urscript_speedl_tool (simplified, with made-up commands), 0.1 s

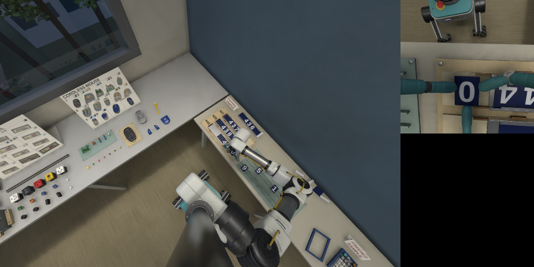R 236 1159 296, -1 100 -8, -13 8 99, 36, tips 0 -24 167, 22 12 167, -21 12 167. Base. Camera 1145, 0 93 36, 100 0 0

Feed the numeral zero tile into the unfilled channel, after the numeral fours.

speedl(in_tool([-0.008, 0.002, 0.002, 0.00, 0.00, 0.00]), a=5)
rq_move(224)
set_thumb([0.000, 0.000, 0.000])
set_index([0.000, 0.000, 0.000])
set_middle([0.000, 0.000, 0.000])
set_base([0.000, 0.000, 0.00])
